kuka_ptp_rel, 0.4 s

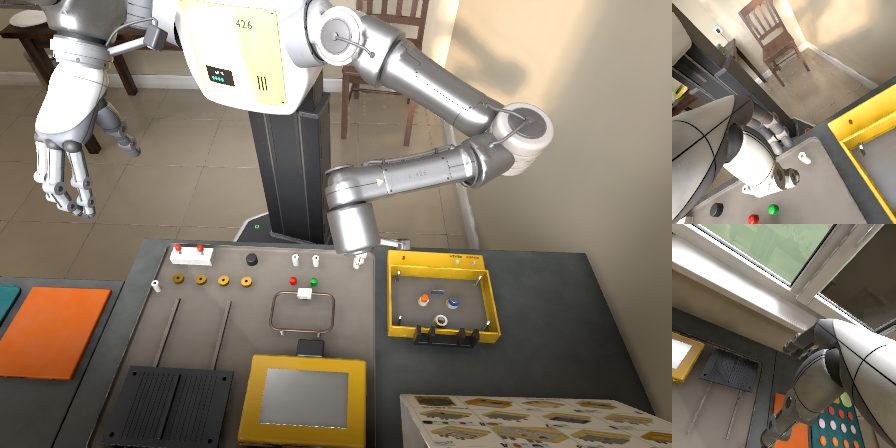R joints 106 40 -66 98 -104 94 -100, 561 38 443, 0 0 -100, 100 0 0, 104, tips 9 -10 133, 25 112 135, 7 113 135, -11 113 131. L joints 27 76 -36 131 110 -101 -104, 351 358 122, 0 2 -100, 96 28 0, 30, tips 15 -28 134, 26 -74 135, 6 -73 136, -11 -43 71. Torso joints 722. Base. Camera 856 467 836, -61 -20 -77, -30 95 0

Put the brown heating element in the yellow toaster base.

R: PTP_REL {A1 0.23, A2 -0.06, A3 0.08, A4 0.00, A5 0.13, A6 0.19, A7 0.08}
L: PTP_REL {A1 14.26, A2 -10.04, A3 -12.17, A4 -8.67, A5 -1.11, A6 0.97, A7 3.06}
L: GRIP(30.8)
SET_torso({t1 -1.3})
